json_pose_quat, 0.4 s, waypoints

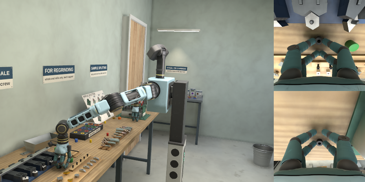R 372 -484 17, 0 0 -100, 1 -100 0, 11, tips 19 -14 131, 19 13 131, -19 17 132, -19 -16 132. L 439 615 17, 0 0 -100, 1 -100 0, 14, tips 18 14 130, 19 -16 131, -19 -7 128, -19 6 127. Base. Camera -280 1637 623, 29 -95 -14, -95 -30 5
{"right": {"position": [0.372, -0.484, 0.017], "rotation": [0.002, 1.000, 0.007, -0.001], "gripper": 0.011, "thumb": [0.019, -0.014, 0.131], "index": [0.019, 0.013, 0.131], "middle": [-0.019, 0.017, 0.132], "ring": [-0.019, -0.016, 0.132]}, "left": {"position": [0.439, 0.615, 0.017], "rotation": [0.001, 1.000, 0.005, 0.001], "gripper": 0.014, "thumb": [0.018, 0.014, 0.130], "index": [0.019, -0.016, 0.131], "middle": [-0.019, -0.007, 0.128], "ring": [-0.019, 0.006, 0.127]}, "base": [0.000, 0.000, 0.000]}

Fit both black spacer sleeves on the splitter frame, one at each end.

{"right": {"position": [0.374, -0.482, 0.053], "rotation": [-0.001, 1.000, 0.008, 0.000], "gripper": 0.013, "thumb": [0.019, -0.015, 0.131], "index": [0.019, 0.015, 0.132], "middle": [-0.019, 0.012, 0.131], "ring": [-0.019, -0.014, 0.131]}, "left": {"position": [0.439, 0.612, 0.053], "rotation": [0.000, 1.000, 0.005, -0.003], "gripper": 0.000, "thumb": [0.018, 0.006, 0.127], "index": [0.019, -0.004, 0.126], "middle": [-0.019, -0.003, 0.126], "ring": [-0.019, 0.003, 0.126]}}
